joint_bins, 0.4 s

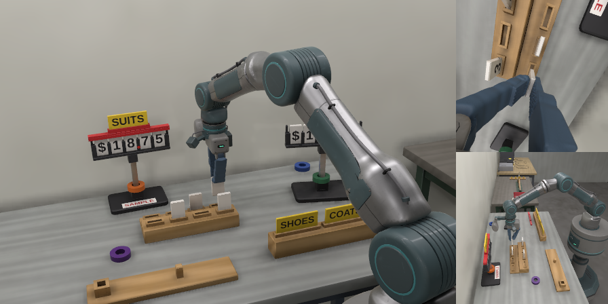R joints 1 50 65 0 64 104, 727 -9 102, 0 0 -100, 97 -26 0, 6. Torso joints 124. Base. Camera -397 604 747, 79 -46 -40, -52 -86 -4

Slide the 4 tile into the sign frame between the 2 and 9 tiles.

133 96 152 128 110 73 0 128 128 128 128
